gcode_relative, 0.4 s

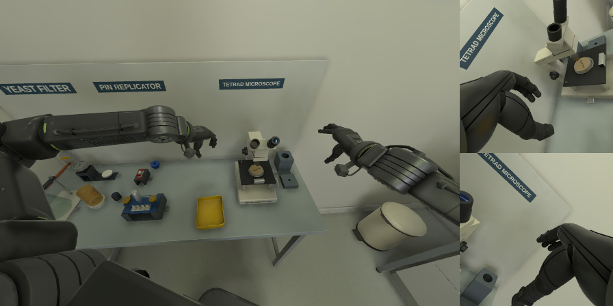R 577 -139 323, 52 22 -82, 77 29 57, 81, tips 12 -10 103, 17 89 104, 3 90 105, -11 90 102, -24 88 86. L 480 232 283, 18 7 -98, -91 39 -14, 46, tips 13 -10 105, 20 -68 105, 5 -69 105, -8 -34 56, -18 -33 50. Base. Camera 132 27 637, 69 23 -68, 32 -95 0

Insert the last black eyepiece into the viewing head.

T2 G91 G1 X-25.3 Y81.2 Z-36.4 A-1.3 B2.8 C3.7 S46.5
